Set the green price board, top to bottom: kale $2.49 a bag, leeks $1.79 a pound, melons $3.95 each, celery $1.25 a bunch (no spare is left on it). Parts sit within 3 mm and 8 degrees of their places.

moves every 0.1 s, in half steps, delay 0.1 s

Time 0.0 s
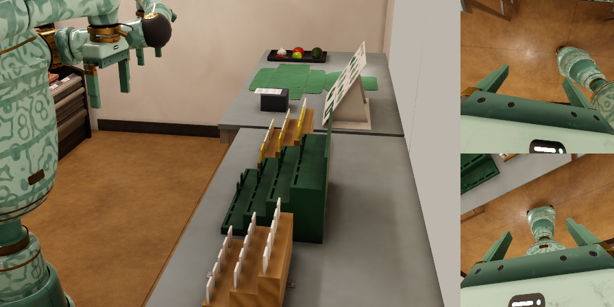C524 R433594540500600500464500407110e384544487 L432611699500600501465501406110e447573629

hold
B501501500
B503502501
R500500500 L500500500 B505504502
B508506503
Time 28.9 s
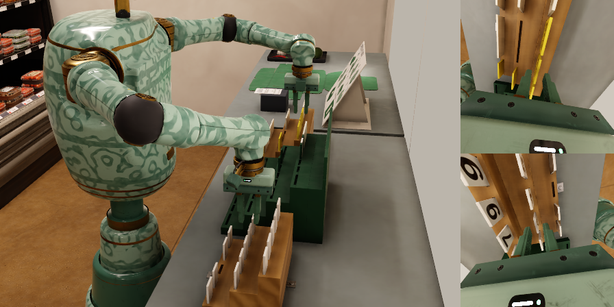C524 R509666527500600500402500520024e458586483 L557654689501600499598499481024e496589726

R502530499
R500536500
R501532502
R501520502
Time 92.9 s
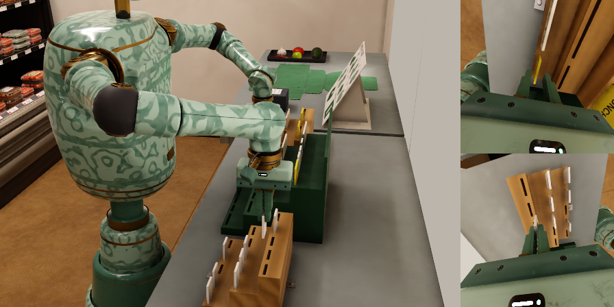C524 R516651507500600501402500521004e451579480 L524677678500600500598500481024e485598734

R502506607
R500506608
R500506608
R501506606
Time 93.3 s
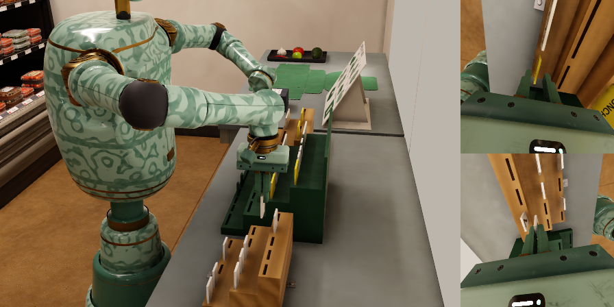C524 R516652530500600500402500520004e462579486 L524677678500600500598500481024e485598734

R499508606
R499506606
R502506607500500500500
R502506607
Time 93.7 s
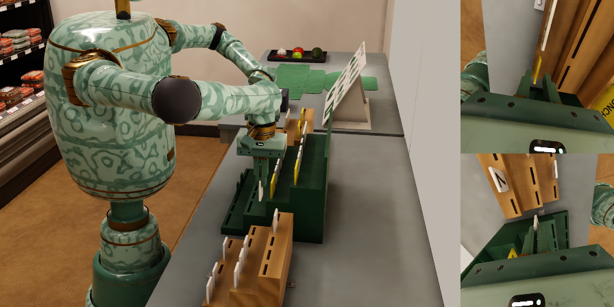C524 R517654553500600500402500520004e475581497 L524677678500600500598500481024e485598734

R499508606
R499510606
R501516606
R501524601
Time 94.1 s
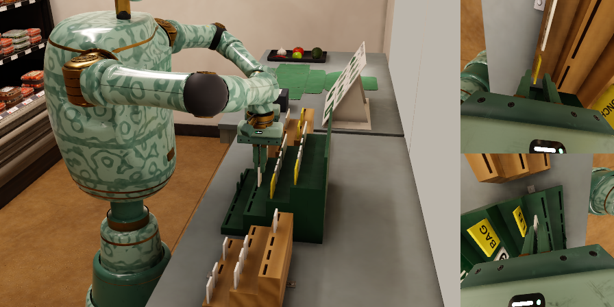C524 R518656577500600499402500520004e487583514 L524677678500600500598500481024e485598734

R500534589
R500540571
R500540542
R500536518
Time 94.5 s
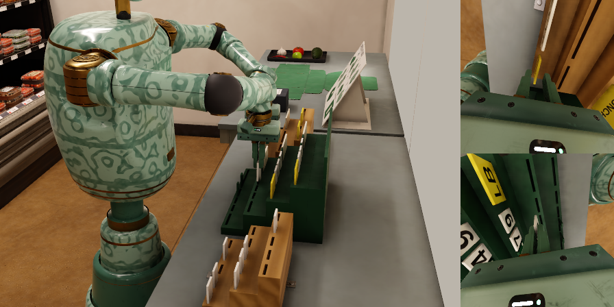C524 R518663596500600499402500521004e494589531 L524677678500600500598500481024e485598734

R500526504
R500514500
hold
hold
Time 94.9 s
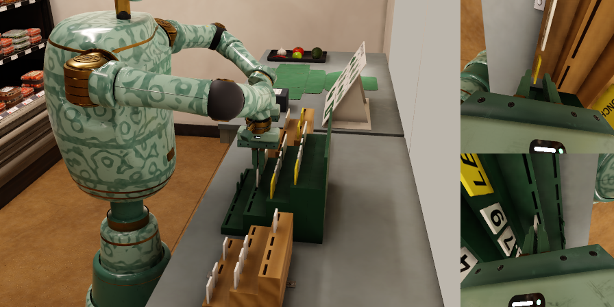C524 R518669599500600499402500520004e494593534 L524677678500600499598500481024e485598734

hold
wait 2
R496502500 L500510500
R491504500 L499522498499498503500
R494508501 L499530498
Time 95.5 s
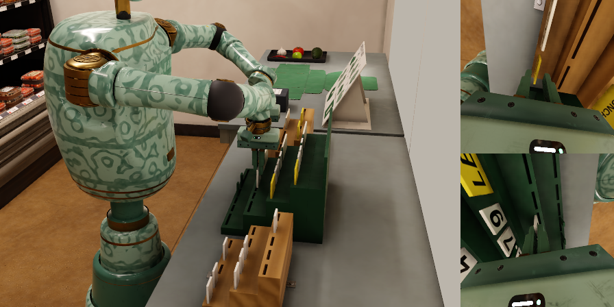C524 R518669599500600499402500520004e494593534 L524678678500600499598500481024e485598734

R497510499 L497530499
R500510500 L498524501
R500510500 L498514501
R498512501 L500506500
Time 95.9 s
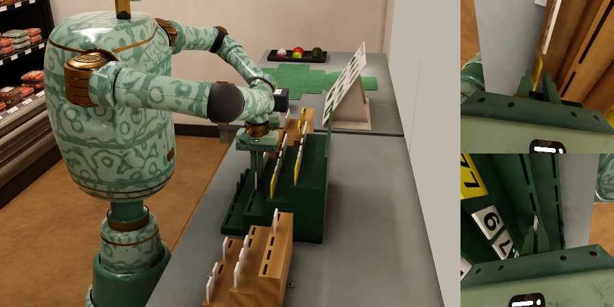C524 R517671599500600499402500520004e494594534 L524684678499600499598501482024e486601733

R499514498 L500502500500500500476
R500512500
R500508500
hold
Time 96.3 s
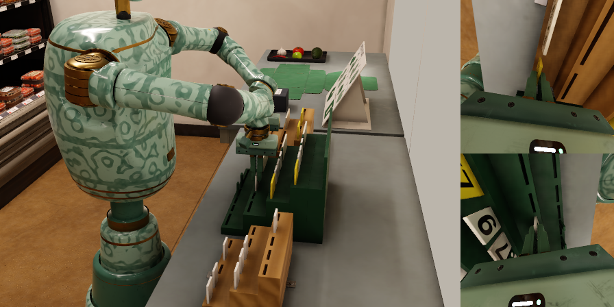C524 R517674599500600499402500520004e494596534 L524685678499600499598501482004e486601732

hold
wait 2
R500500500500500500520 L499496498
R500498500 L499490498
R500494500 L500480500
